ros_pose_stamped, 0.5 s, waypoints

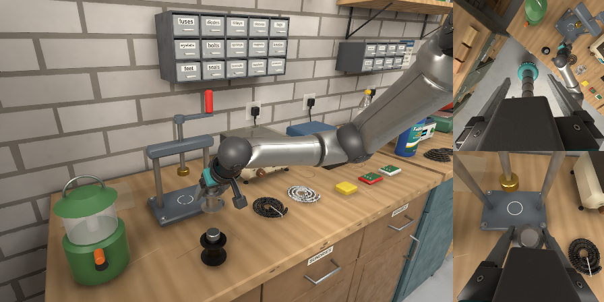R 459 -328 79, 41 -49 -77, -77 -64 0, 59. L 398 -44 524, 0 0 -100, 0 -100 0, 80. Camera 265 253 461, 23 -89 -39, -97 -24 0
right_pose: {position: {x: 0.4593, y: -0.3281, z: 0.0787}, orientation: {x: 0.853, y: -0.397, z: 0.307, w: 0.145}}
right_gripper: {position: 0.0593}
left_pose: {position: {x: 0.3984, y: -0.0436, z: 0.5244}, orientation: {x: 1.000, y: 0.001, z: -0.001, w: 0.000}}
left_gripper: {position: 0.0800}

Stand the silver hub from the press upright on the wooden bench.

right_pose: {position: {x: 0.4000, y: -0.3370, z: 0.0548}, orientation: {x: 0.838, y: -0.429, z: 0.298, w: 0.156}}
right_gripper: {position: 0.0480}
left_pose: {position: {x: 0.3982, y: -0.0434, z: 0.5244}, orientation: {x: 1.000, y: 0.001, z: -0.001, w: 0.000}}
